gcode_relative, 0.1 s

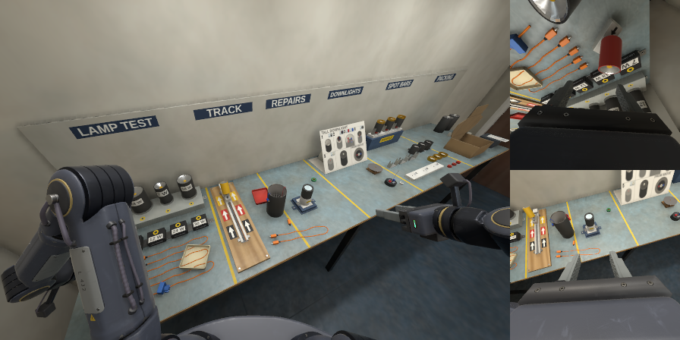R 359 -382 383, 72 15 -67, 21 -98 0, 55. L 313 522 153, 50 7 -86, 17 97 18, 82. Base. Camera 57 0 773, 78 0 -63, 0 -100 0

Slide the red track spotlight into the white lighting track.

T1 G91 G1 X-0.3 Y0.3 Z0.2
T2 G91 G1 X-10.4 Y9.4 Z-5.1 A1.0 B0.3 C1.0 S82.1
